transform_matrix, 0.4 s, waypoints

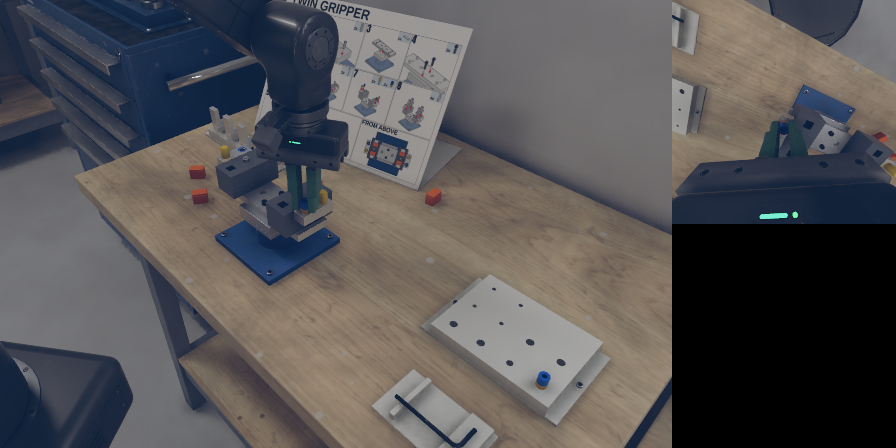R 415 -294 947, 0 0 -100, 14 99 0, 13. Base. Camera -166 -437 1386, 77 13 -63, 16 -99 -1
matrix: -0.989 0.145 -0.001 0.415 0.145 0.989 0.003 -0.294 0.001 0.003 -1.000 0.947; gripper: 0.013
base: 0.000 0.000 0.000

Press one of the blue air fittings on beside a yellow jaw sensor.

matrix: -0.991 0.135 0.002 0.416 0.135 0.991 -0.001 -0.294 -0.002 -0.001 -1.000 0.948; gripper: 0.026
